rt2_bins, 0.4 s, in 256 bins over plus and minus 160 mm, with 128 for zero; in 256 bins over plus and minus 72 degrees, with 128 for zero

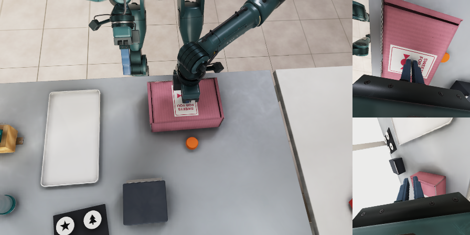R 460 -142 942, 79 -1 -61, -61 0 -79, 12. L 528 33 868, 3 0 -100, 100 0 3, 6. Base. Camera 907 -75 1635, -38 9 -92, 10 99 5

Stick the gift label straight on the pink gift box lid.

0 131 112 132 128 132 128 226 104 128 136 128 128 128 237 128 128 128
